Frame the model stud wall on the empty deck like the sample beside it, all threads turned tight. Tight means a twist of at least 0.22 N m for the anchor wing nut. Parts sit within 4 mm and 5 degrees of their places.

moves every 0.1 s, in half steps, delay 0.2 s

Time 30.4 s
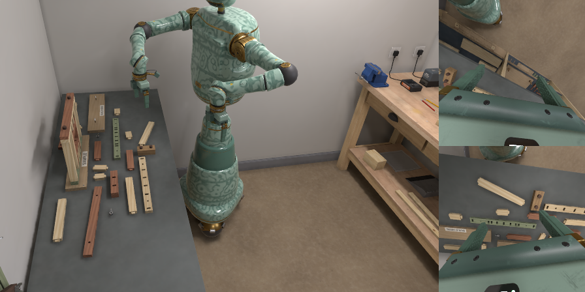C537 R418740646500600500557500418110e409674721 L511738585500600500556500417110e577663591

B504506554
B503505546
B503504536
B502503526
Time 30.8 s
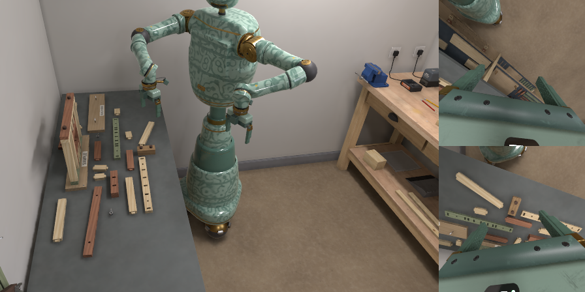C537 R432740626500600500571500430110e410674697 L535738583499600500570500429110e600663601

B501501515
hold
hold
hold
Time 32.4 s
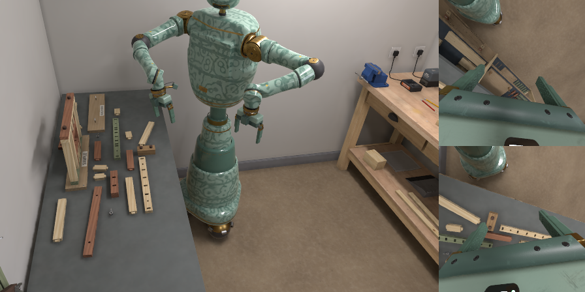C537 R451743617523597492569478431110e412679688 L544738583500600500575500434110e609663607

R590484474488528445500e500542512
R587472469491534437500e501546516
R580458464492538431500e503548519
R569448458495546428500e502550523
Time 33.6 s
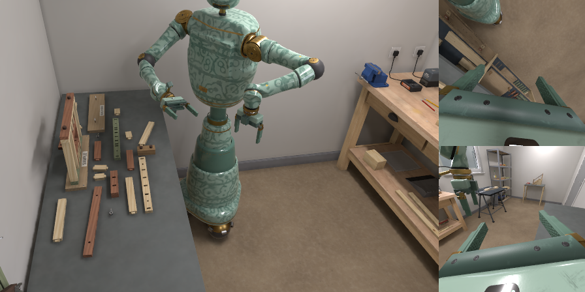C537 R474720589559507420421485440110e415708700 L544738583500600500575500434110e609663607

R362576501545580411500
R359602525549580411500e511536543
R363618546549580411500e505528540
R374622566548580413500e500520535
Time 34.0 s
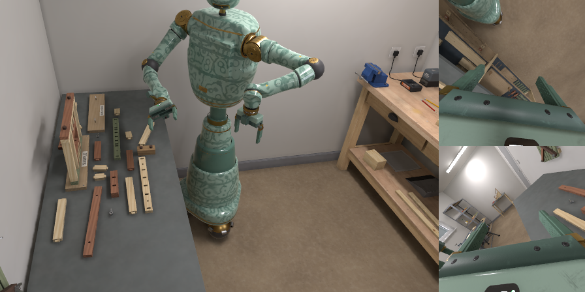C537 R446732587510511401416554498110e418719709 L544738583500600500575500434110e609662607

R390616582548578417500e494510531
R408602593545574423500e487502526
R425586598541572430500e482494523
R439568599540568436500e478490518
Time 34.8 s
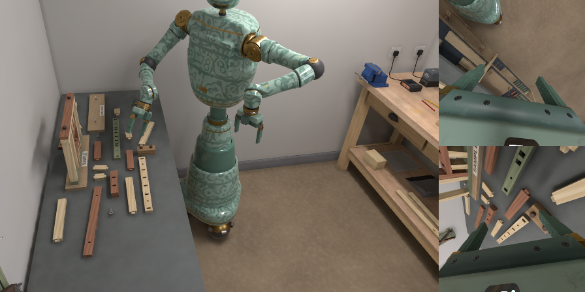C537 R409770622473582449544558569110e414721722 L544738583500600500575500434110e609663607

R480498576526550466500e476478510
R485492569525546472500e478480508
R489488561523540476500e480482507
R492484553520534479500e482482507
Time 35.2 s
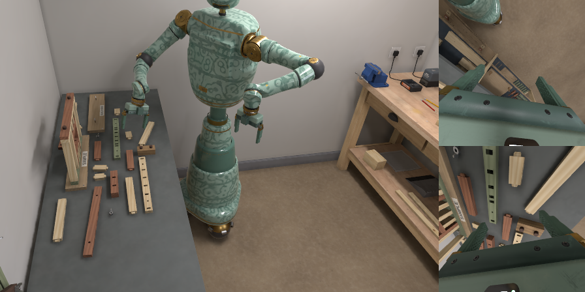C537 R405773639484596475581527552110e409717725 L544738583500600500575500434110e609662607

R494484546519530483500
R495482538517524487500
R494484531512520488500
R498486524510516492500
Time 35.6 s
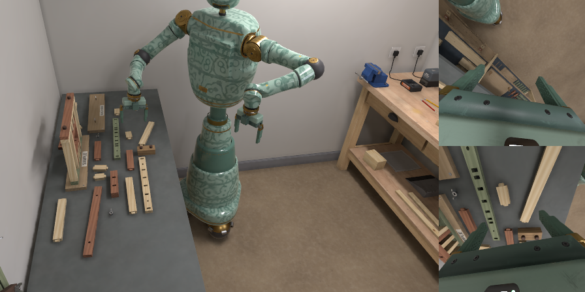C537 R403770650494600492594508533110e405714727 L544738583500600500575500434110e609662607

R497490518507512493500
R498492512505506497500
R499496506502502498500
hold
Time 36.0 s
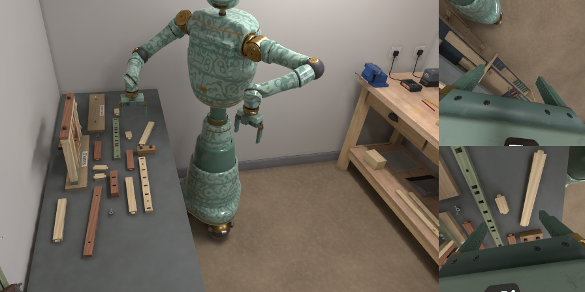C537 R403767655500600499597500523110e403711728 L544738583500600500575500434110e609662607

hold
hold
L500500500
R502498500 L500504500e496498497
Re498510498 L500510500e494492497
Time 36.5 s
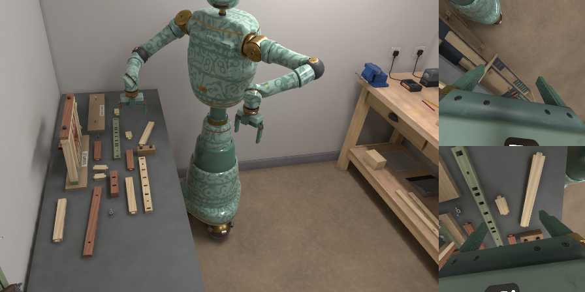C537 R402767655500600500597500523110e403711728 L544738583500600500575500434110e609662607

Re496512499 L500514500e494494497
Re492512499 L500518502e492498497
Re490514498 L500522500e492500497
Re488516498 L500526500e491504494
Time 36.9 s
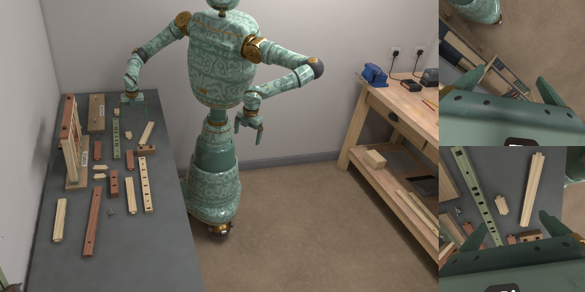C537 R403767655500600500597500523110e402713728 L544741583500600500575500434110e608662606

R498496500e486516497 L500530500e491506494
Re484518497 L498534500e489512494
Re483520495 L500538500e489514494
Re481520494 L500540500e489518496
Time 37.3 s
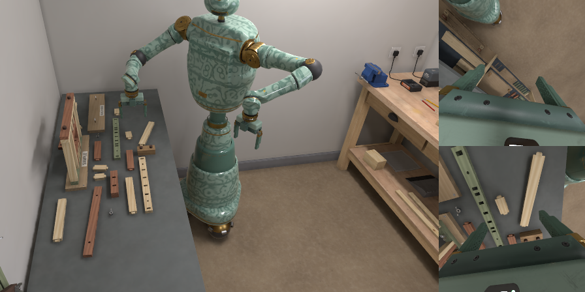C537 R403767655500600500597500523110e400716728 L544747583500600500575500434110e606663605

Re481518494 L500540500e489520496
Re481518494 L500542502e489520494
Re481518494 L500542500e489522494
Re481518492 L500542500e489524496
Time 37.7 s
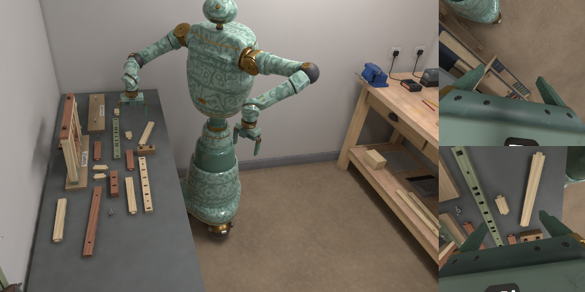C537 R403766655500600500597500523110e396720727 L544756583500600500575500434110e604667604

Re481516492 L500542500e489522496
Re481514492 L500542500e487522496
Re481514492 L500538502e489520496
Re481514492 L500536502e488518498
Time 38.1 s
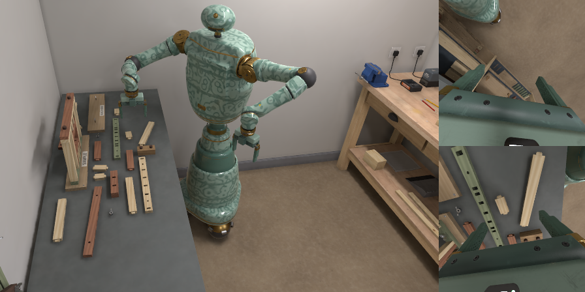C537 R403767655500600500597500523110e392724726 L544766583500600500575500434110e602672603

Re483512493 L500534500e489518496
R500500500e487510494 L500530500e489516496
R500500500e489508494 L500526500e491512496
Re491508494 L502522500e490510498
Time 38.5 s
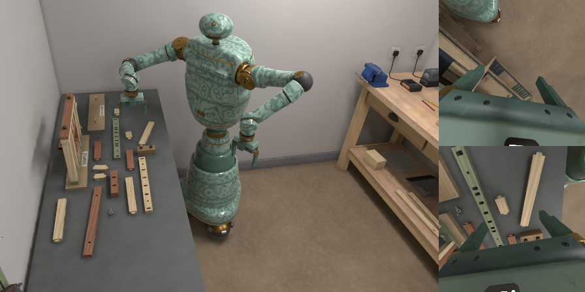C537 R403766655500600500597500523110e388727725 L543774583500600500575500434110e599676602

Re493506495 L500518500e490506498
R500502500 L500514500e494500499
L502508502e492498499
Le494496499
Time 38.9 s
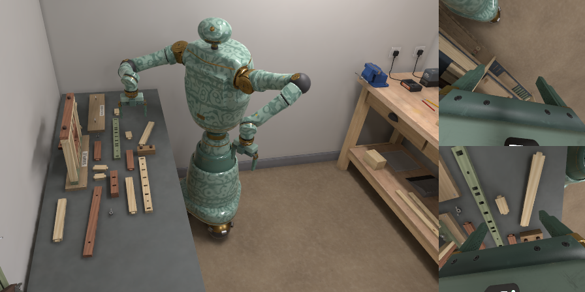C537 R402767655500600500597500523110e385729724 L543779583500600500575501434110e597678602

hold
L500500500
R502500500
hold
R500500500500500500460
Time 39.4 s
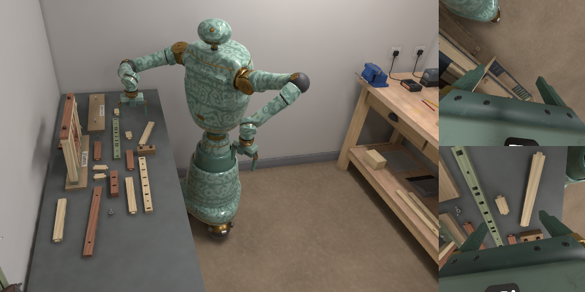C537 R402767655500600500597500523110e385729724 L544779583500600500575501434110e595677602

R500494500500500500460
R500488500500500500463
R494482499
R484482497
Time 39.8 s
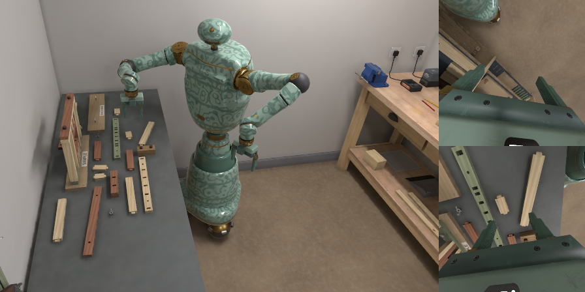C537 R403766655500600500597500523058e385729724 L544779583500600500575501434110e595678602

R465504494
R445534488
R435556486
R431564485
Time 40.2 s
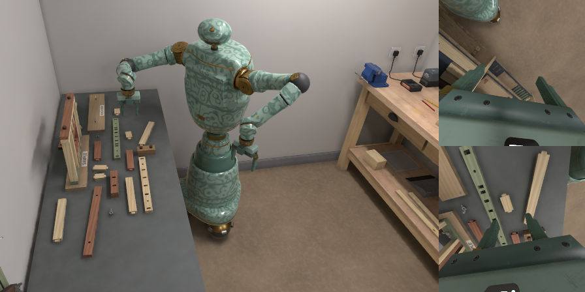C537 R397765654500600500597500523056e385727723 L544779583500600500575501434110e595678602

R439560489500502502500
R451550491e518538491
R465536494
R476524496
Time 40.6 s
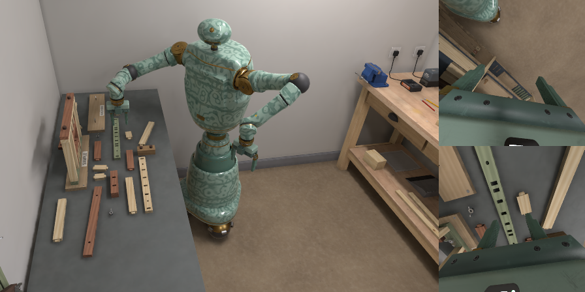C537 R384778651500600500597500522056e387736722 L543779583500600500575501434110e595678602

R484514497
R492508499500500500500
hold
R500500500
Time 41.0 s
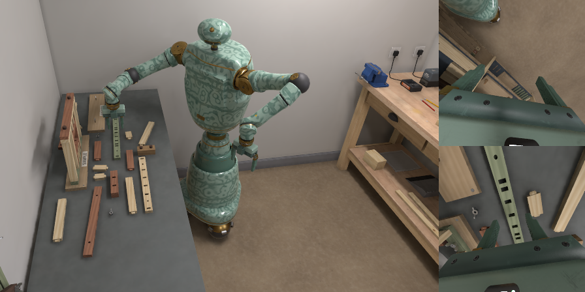C537 R379783650500600500598500522056e390740721 L544779583500600500575500434110e595678602

R500500500
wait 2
R500514498
R501532494
R502548490498498500500
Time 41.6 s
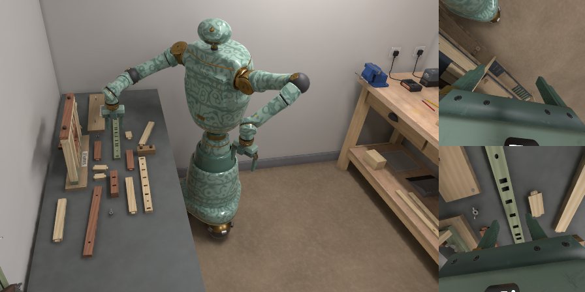C537 R378783650500600500598500522056e390740720 L544779583500600500575501434110e595678602

R502554490
R503548494500498502500
R502534498500498502500
R500520500
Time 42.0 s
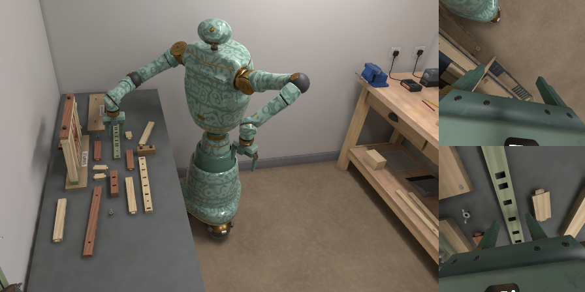C537 R379794648501600500597500523056e393745719 L544779583500600501575501434110e595678602

R500510500
R500504500
hold
hold
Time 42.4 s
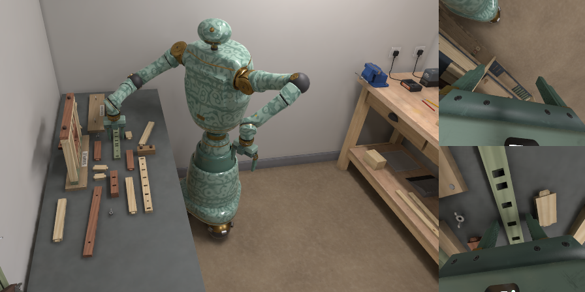C537 R379798647500600500597500524056e394748719 L544779583500600500575500434110e595678602

R500498500500500500460
R500498502500500500460
R500500502500500500460
R500500500500500500490
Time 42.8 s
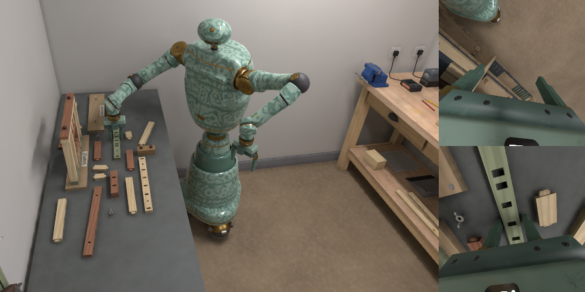C537 R379798647500600500597500524031e394748719 L544779583500600500575500434110e595678602

R500500500500500500490
R500500500500500500490
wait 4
R502492500
R499482504
R492470513
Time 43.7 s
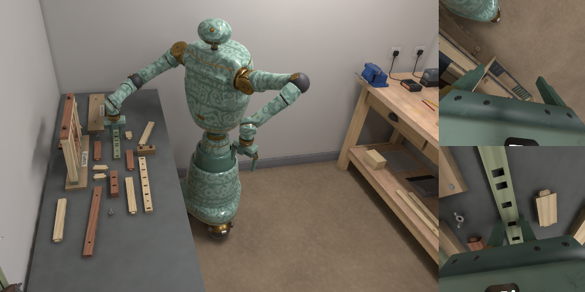C537 R379798647500600500597500524031e394748719 L544779583500600500575501434110e595678602

R481462527
R462460554
R447464578
R436468592e480482576 L500500502498502500500
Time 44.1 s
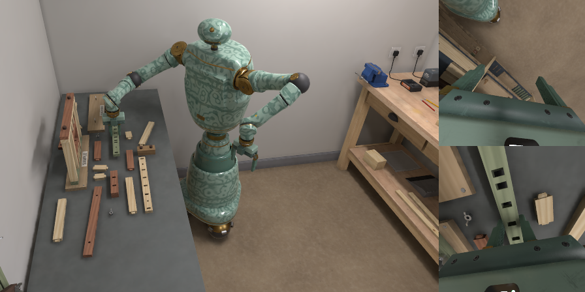C537 R377793650500600500597501524031e392745721 L544779583500600501575501434110e595678602

R433470598
R431474597 L502498500500500500500
R431474597 L502498500
R431476599
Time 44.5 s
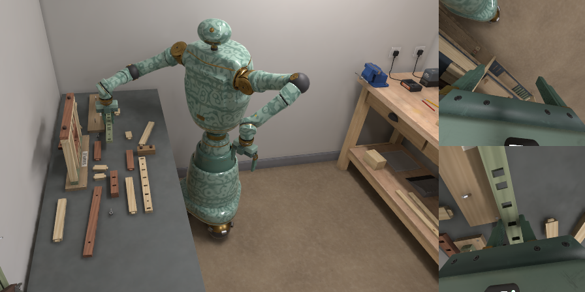C537 R364786669500600499597500524031e388741737 L543780583500600500575500433110e595678602

R431478599
R434480596
R437484590
R447494578
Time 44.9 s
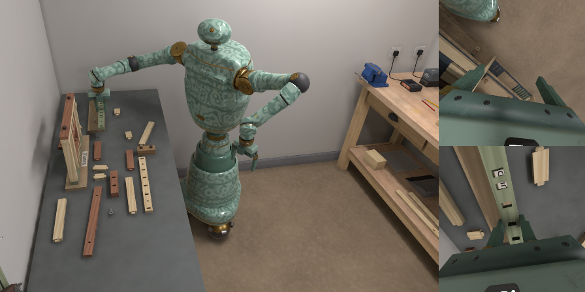C537 R349781690500600499597500524031e387734752 L544779583500600500575500434110e595678602

R459504560
R475514534
R491520515
R500516502
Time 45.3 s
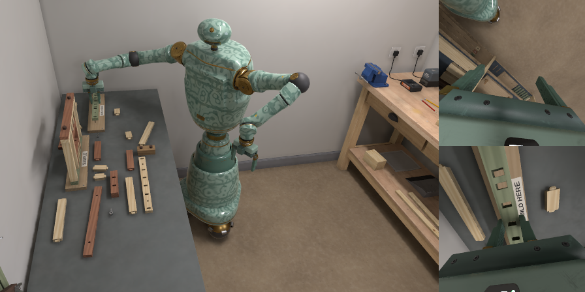C537 R337780707500600499597500524031e387731760 L544779583500600500575500434110e595678602

R500508500
R500504500
hold
R502500500
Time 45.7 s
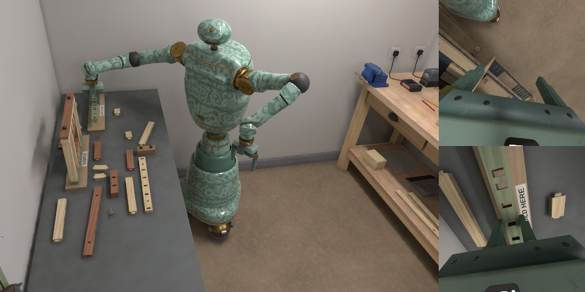C537 R336783709500600500597500524031e388732760 L544779583500600500575500434110e595678602

hold
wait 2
R500500500
R498504500
R496508499
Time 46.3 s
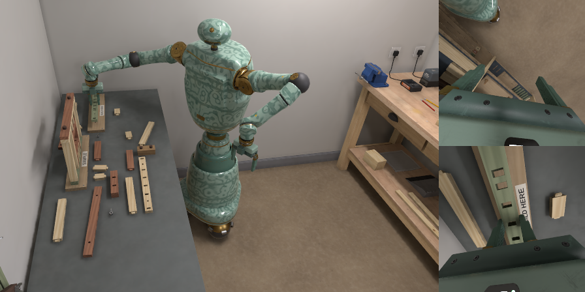C537 R336784709500600500597500524031e388732760 L544779583500600500575500434110e595677602

R498510500
R500510500
R500508500
R500508500
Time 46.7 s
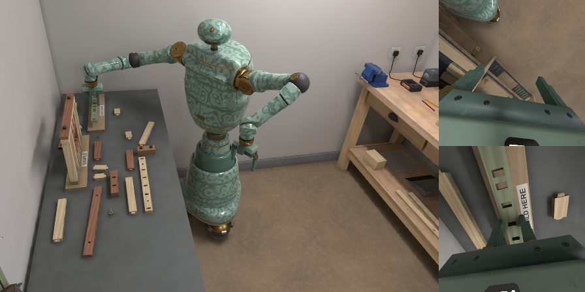C537 R335785709500600500597500524031e388733759 L544779583500600500575500434110e595678602

R502508500
R502510500e503512494
R500508500
R500508502
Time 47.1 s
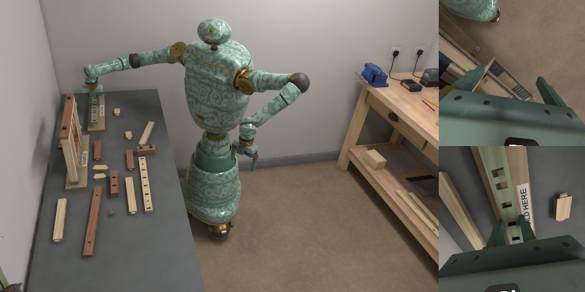C537 R335788708500600500597500524031e388734759 L544779583500600500575500434110e595678602

R500508502
R502508500
hold
hold
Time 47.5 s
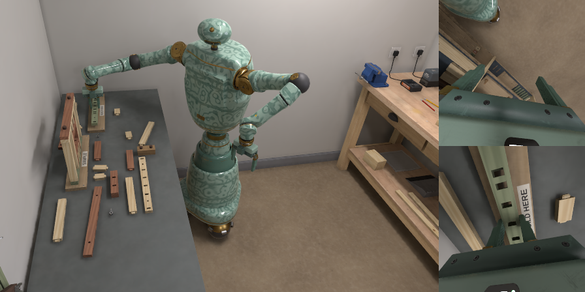C537 R335790709500600500597500524031e389736758 L544779583500600500575500434110e595678602

hold
hold
hold
R500502500
R500506500
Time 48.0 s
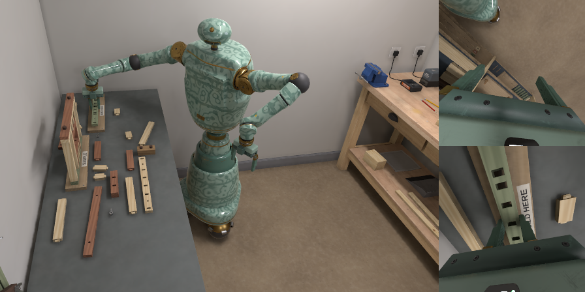C537 R336790708500600500597500524031e389736758 L544779583500600500575500434110e595678602

R500510500
R500510502
R500510502
R500510500
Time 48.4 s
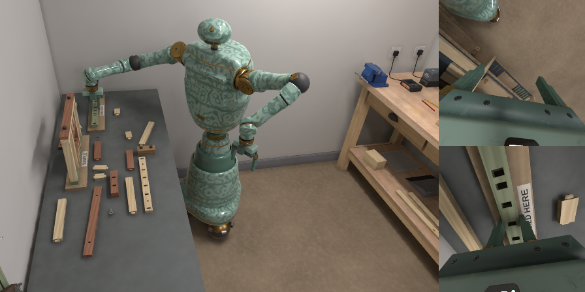C537 R335792708500600500597500524031e389736758 L544779583500600500575500434110e595678602

R500508500
hold
hold
R500502502500500500513
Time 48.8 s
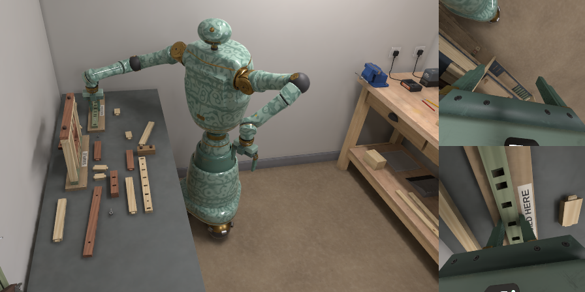C537 R335794708500600499597500524031e389737757 L544779583500600500575500434110e595678602

hold
hold
hold
R502496500
R502488500
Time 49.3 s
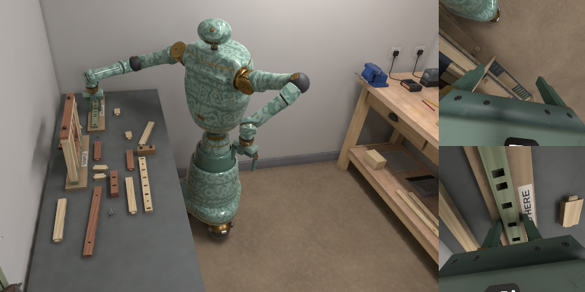C537 R335794709500600500597500524044e389737757 L544779583500600500575500434110e595678602

R500474500500504500500
R500456498500514500500
R508444489500526500495
R521440471500538500500
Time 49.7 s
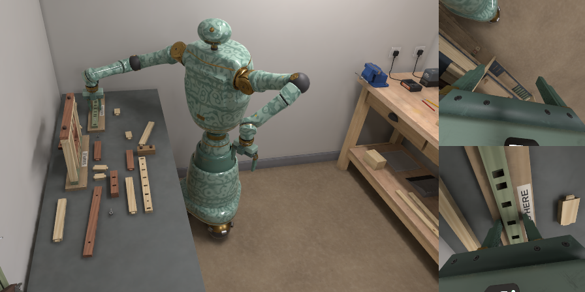C537 R335792709500600500597500523044e389736758 L544779583500600500575500434110e595678602

R535446455500550500500
R545462441500558500500
R551476430500560500500
R557484423500558498500
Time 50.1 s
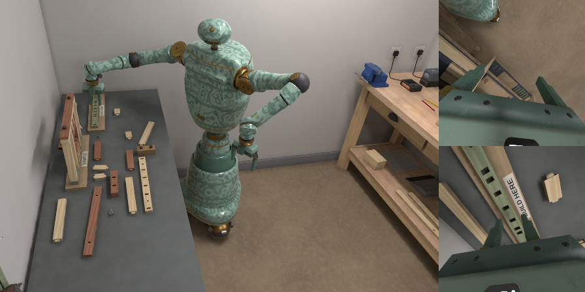C537 R340780703499600500600501496039e387732758 L544779583500600500575500434110e595678602

R554488428500548498500
R543490445500528500500
R527494464500512500500
R513496486
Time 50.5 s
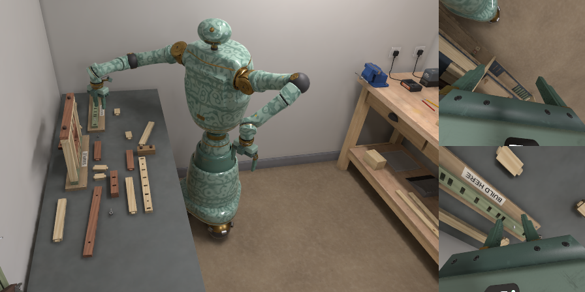C537 R351776687500600500590500456039e385731750 L544779583500600500575500434110e595678602

hold
hold
hold
R500500500 B501501502
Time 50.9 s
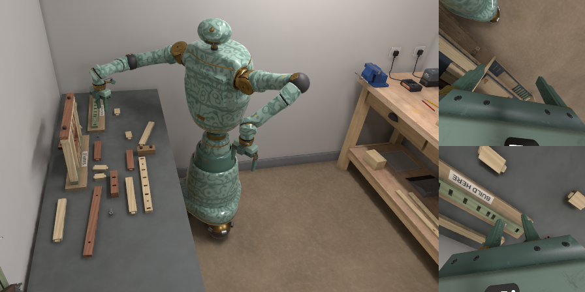C537 R354775683500600501587501451039e385731748 L544779583500600500575500434110e595678602

B505505510
B510510521
B515516531
B519521540
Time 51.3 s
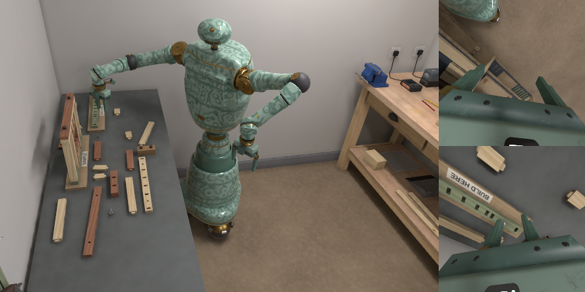C537 R355775680500600500588500453039e385731745 L545779583500600500576500434110e597678601

B522525547
B524527552
B524527553
B524526551
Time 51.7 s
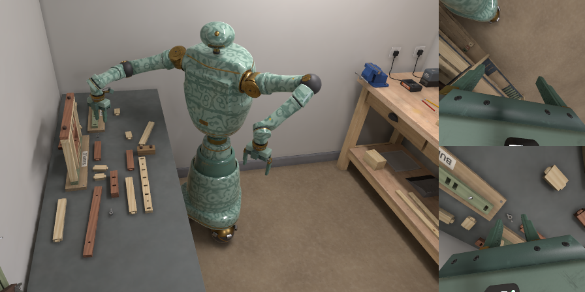C537 R361775650500600500593500463039e383731718 L561779575500600500583500444110e610678600

B522525547
B519521541
B515516532
B510511522
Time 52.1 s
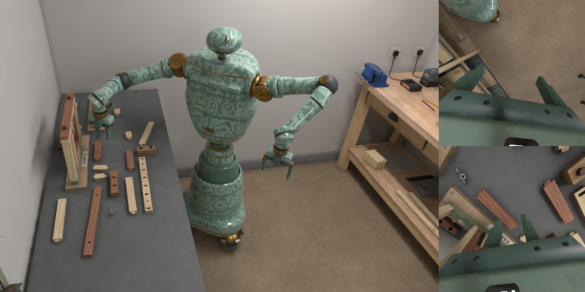C537 R374775612500600501597500478039e386731683 L584779568500600500590500457110e628678601

B505505510
B503502505
B506503509
B511505517
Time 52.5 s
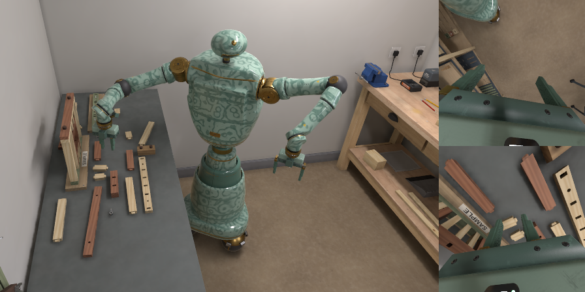C537 R383775595500600501599501485039e389731667 L594780567500600500593500463110e637678602

B515508525
B519510531
B523512536
B525513540
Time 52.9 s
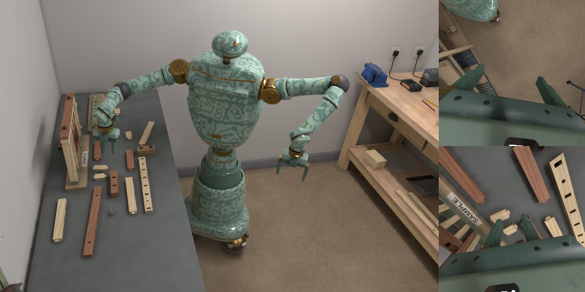C537 R387775584500600500599500489039e390731656 L600779566500600500595500468110e640678603

B526514543
B527514544
B527514543
B525513541
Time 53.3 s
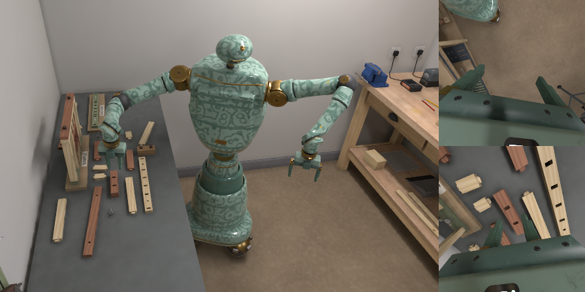C537 R400775556500600500600500501039e395731628 L614779564500600500598500479110e650678605

B523512537
B520510532
B516508526
B511506519
